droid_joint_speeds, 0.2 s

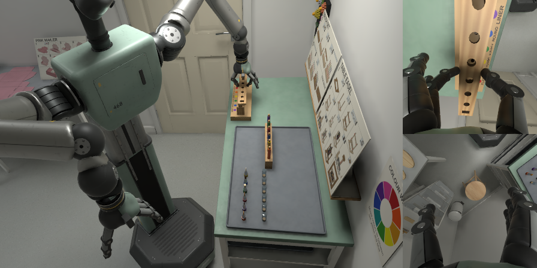R joints 138 44 -131 112 -73 29 61, 488 -273 424, 0 0 -100, 0 100 0, 126, tips 0 -75 145, 23 74 147, 0 74 147, -23 74 147. L joints 48 120 -115 101 -26 9 111, 42 680 133, 1 2 -100, -77 -63 -2, 37, tips 0 29 145, 23 -78 145, 0 -25 146, -23 -78 145. Torso joints 930. Base. Camera 932 -333 1114, -57 43 -70, 69 71 -12

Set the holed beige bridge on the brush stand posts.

[0.00, 0.00, 0.00, 0.00, 0.00, 0.00, 0.00, 0.00, 0.000, 0.000, 0.000, 0.000, 0.000, 0.000, 0.000, 0.000, 0.000, 0.000, 0.000, 0.000, 0.01, -0.02, -0.07, 0.01, 0.06, -0.03, -0.02, 0.82, 0.000, 0.000, 0.000, 0.000, 0.000, 0.000, 0.000, 0.000, 0.000, 0.000, 0.000, 0.000, 0.000, 0.000, 0.000, 0.00]
